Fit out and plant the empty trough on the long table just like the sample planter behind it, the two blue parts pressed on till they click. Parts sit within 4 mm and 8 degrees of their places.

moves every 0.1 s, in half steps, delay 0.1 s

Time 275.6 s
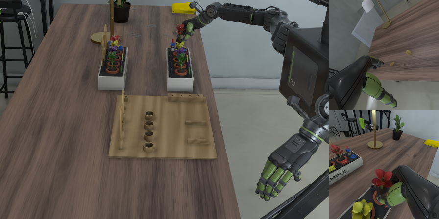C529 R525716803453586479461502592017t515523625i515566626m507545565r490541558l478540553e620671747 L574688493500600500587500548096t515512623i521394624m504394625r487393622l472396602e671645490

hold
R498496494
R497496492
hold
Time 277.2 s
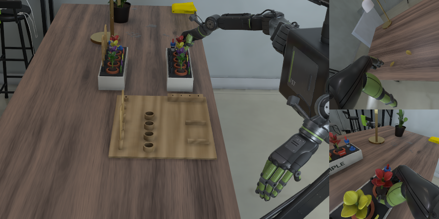C529 R525730802454586478459501591017t516523625i515566625m507545565r490541558l478540553e618673747 L574688493500600500587500548096t515512623i521394624m504394625r487393622l472396602e671645490

Rt500506499i501495499r500501499l500501499
Rt500502500i500498500r500501500l500501500
Rt500499500i500501500r500499500l500500501
Rt500497500i500503500r500499500l500499501
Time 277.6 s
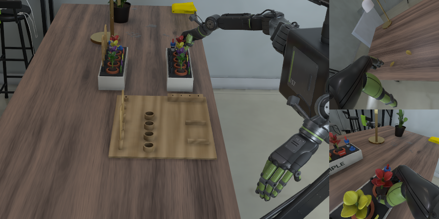C529 R525730802454586479459501591018t516523625i515567626m507545565r490542558l478541553e618673747 L574688493500600500587500548096t515512623i521394624m504394625r487393622l472396602e671645490

Rt500495500i500505500
Rt500492500i500510500m500499504r500500503l500500502
Rt500496500m500500506r500499504l500500503
Ri500506499m499500506l500500503
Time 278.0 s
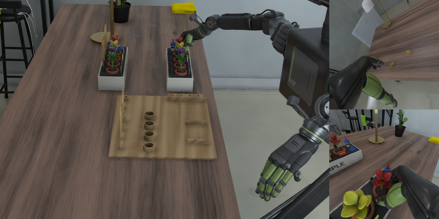C529 R525730802454586479459501591030t515516625i515576626m507544569r490541560l478540555e618673747 L574688493500600500587500548096t515512623i521394624m504394625r487393622l472396602e671645490

Ri500501500m499500505r500500502
Rt500501500i500499500r500500502l501500502
Rm500499502r500500502
Rr500500502
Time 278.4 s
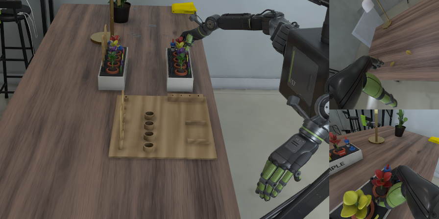C529 R525730802454586479459501591029t515516625i515577626m506544573r490540563l478540557e618673747 L574688493500600500587500548096t515512623i521394624m504394625r487393622l472396602e671645490

Rr500500502l500500501
Rr500500502l500499501
Rr500500502
Rt500495500i500505500
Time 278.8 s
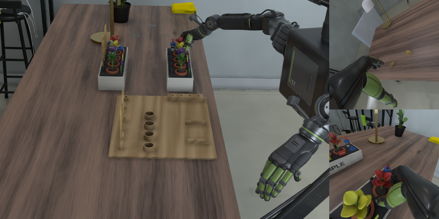C529 R525730802454586479459501591028t515517625i515577626m506543574r490540565l478540559e618673747 L574688493500600500587500548096t515512623i521394624m504394625r487393622l472396602e671645490

R503496498t500483500i500517500l501499501
R509492499t500481500i500519500
R517488500
R523484501t500494499
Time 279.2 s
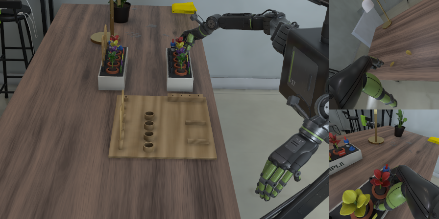C529 R526729803454586479459500591053t515500625i515594626m506543574r490540566l479539560e619673747 L574688493500600500587500548096t515512623i521394624m504394625r487393622l472396602e671645490

R532480505e529510497
R538472503
R540456502501500497500
R539438497499502496500
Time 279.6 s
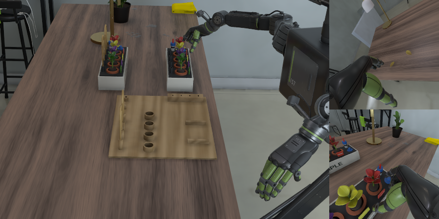C529 R535722804454586479459501591058t515497624i515597626m506543574r490540566l479539560e628674746 L574688493500600500587500548096t515512623i521394624m504394625r487393622l472396602e671644490

R539420490501506494500
R539412479501508494500
R521420452503508493500e543472492
R497436425502510492500e525478495
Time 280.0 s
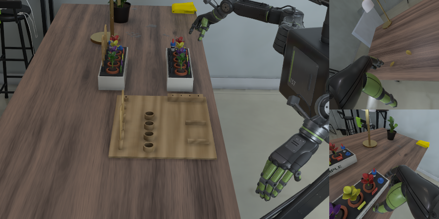C529 R543705799457588482464501593058t515497624i515597626m506543574r490540566l479539560e638668744 L574688493500600500587501549096t515512623i521394624m504394625r487393622l472396602e671645490

R472464408502508492500
R454488403501506494500
R445504402501506494500
R444504403501506494500
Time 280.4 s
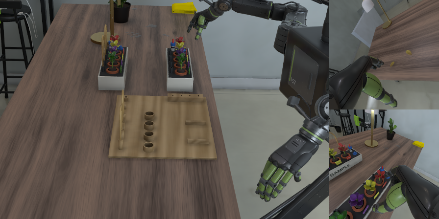C529 R535701779460591486470501595058t515497624i515597626m506543574r490540566l479539560e636664745 L574688493500600500587500548096t515512623i521394624m504394625r487393622l472396602e671643490

R447504403499506496500
R447504403499506496500e442498510
R447506403501506494500e434500509
R445506402501506494500e420498506
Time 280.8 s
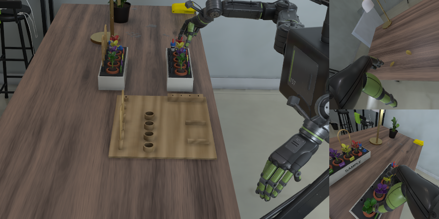C529 R525702761462592488474502597058t515497624i515597626m506543574r490540566l479539560e628663747 L574688493500600500587500548096t515512623i521394624m504394625r487393622l472396602e671644490

R445504402501506494500
R447504403500508493500
R447504403501508494500
R448504405501506494500
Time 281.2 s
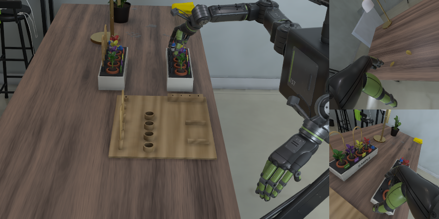C529 R513703740466593491480502598058t515497624i515597626m506543574r490540566l479539560e609662747 L574688493500600500587500548096t515512623i521394624m504394625r487393622l472396602e671644490

R448504405501506494500
R448504405501506494500
R448506402501506494500
R448506405501506494500
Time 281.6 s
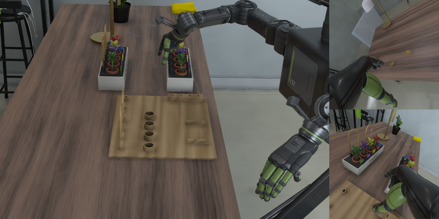C529 R500705717469595494485502599058t515497624i515597626m506543574r490540566l479539560e581661740 L574688493500600500587500548096t515512623i521394624m504394625r487393622l472396602e671644490

R448504405501506494500e402496441
R448502405501506494500e405496431
R449502404502506496500e411498425
R450506406502506496500e418502418
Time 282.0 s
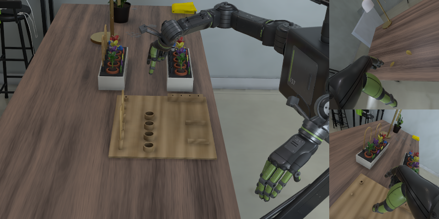C529 R490706699473596496489501599058t515497624i515597626m506543574r490540566l479539560e565661729 L574688493500600500587500548096t515512623i521394624m504394625r487393622l472396602e671644490

R450504406499506496500e425500411
R450504406499506496500e430500405
R450504406501506497500e439502399
R452506407502504496500e449504392
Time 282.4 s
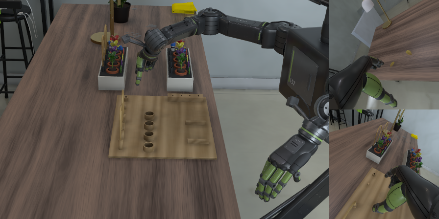C529 R477708676476597498495501600058t515497624i515597626m506543574r490540566l479539560e545661705 L573689493500600500587500548096t515512623i521394624m504394625r487393622l472396602e671644490

R454508415501504497500e458502396
R461510425501504497500
R474512450501504497500
R488514475
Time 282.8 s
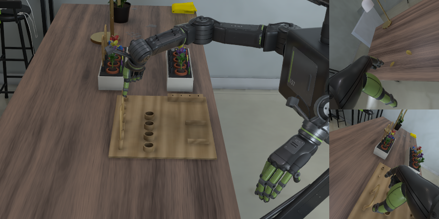C529 R469710661479598499498500600058t515497624i515597626m506543574r490540566l479539560e538661688 L573689492500600500587500548096t515512623i521394624m504394625r487393622l472396602e671644490

R496508493500502500500
hold
hold
hold
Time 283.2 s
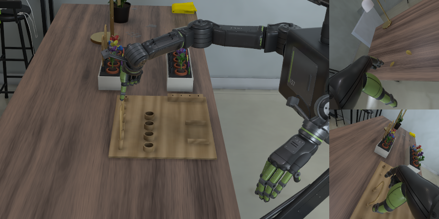C529 R467712659480598500499500600058t515497624i515597626m506543574r490540566l479539560e537663682 L573689493500600500587500548096t515512623i521394624m504394625r487393622l472396602e671644490

hold
hold
hold
hold
